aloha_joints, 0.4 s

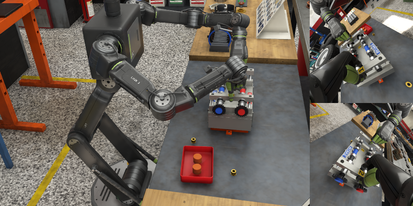R joints 67 32 -57 80 94 -81 -49, 525 -106 175, 1 -1 -100, 1 100 -1, 7, tips 15 32 125, 15 61 125, 6 45 63, -10 42 56, -22 42 51. L joints 68 33 -59 80 95 -80 -50, 525 109 174, 1 1 -100, -1 100 1, 7, tips 15 -32 124, 16 -62 125, 7 -45 63, -10 -43 56, -22 -41 51. Torso joints 462. Base. Camera 560 -1371 1026, -23 79 -57, 97 22 -7
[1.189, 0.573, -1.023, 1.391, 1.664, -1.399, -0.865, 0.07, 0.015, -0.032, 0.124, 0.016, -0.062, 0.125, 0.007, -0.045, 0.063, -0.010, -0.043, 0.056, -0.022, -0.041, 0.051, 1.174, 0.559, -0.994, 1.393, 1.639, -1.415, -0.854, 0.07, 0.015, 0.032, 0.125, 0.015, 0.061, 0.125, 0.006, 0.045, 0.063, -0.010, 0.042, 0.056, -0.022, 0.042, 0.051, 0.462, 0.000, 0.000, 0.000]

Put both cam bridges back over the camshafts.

[1.176, 0.574, -1.025, 1.393, 1.659, -1.390, -0.871, 0.00, 0.017, -0.046, 0.119, 0.018, -0.048, 0.120, 0.007, -0.045, 0.063, -0.011, -0.043, 0.055, -0.021, -0.041, 0.051, 1.162, 0.559, -0.996, 1.389, 1.633, -1.406, -0.864, 0.00, 0.016, 0.046, 0.120, 0.017, 0.047, 0.120, 0.006, 0.045, 0.063, -0.010, 0.043, 0.056, -0.021, 0.041, 0.051, 0.462, 0.000, 0.000, 0.000]
